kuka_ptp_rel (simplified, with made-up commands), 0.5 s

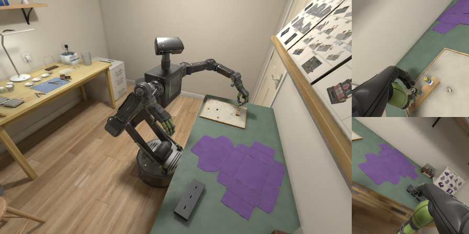R joints -25 68 82 128 94 -111 18, 256 -440 251, 0 0 -100, 100 0 0, 96, tips 15 -12 123, 21 106 124, 4 106 125, -13 107 122, -28 104 102. L joints 92 62 -92 93 75 -55 27, 572 325 100, 1 0 -100, -99 15 0, 17, tips 15 -31 124, 24 -64 126, 6 -62 125, -10 -41 60, -22 -40 55. Torso joints 356. Base. Camera 588 -1036 835, -32 73 -60, 89 45 6

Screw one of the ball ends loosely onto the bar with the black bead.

R: PTP_REL {A1 -0.13, A2 -0.53, A3 -0.22, A4 0.33, A5 -0.31, A6 0.23, A7 -0.22}
L: PTP_REL {A1 -0.22, A2 -12.65, A3 -0.33, A4 -1.36, A5 -17.77, A6 -33.05, A7 59.54}
L: GRIP(17.9)
L: SET_index({index_x 0.1, index_y 0.9, index_z 0.0})
L: SET_middle({middle_x 0.0, middle_y -0.8, middle_z 1.0})
L: SET_ring({ring_x 0.1, ring_y 0.8, ring_z 3.5})
L: SET_little({little_x -0.1, little_y 0.6, little_z 2.4})
SET_torso({t1 3.0})
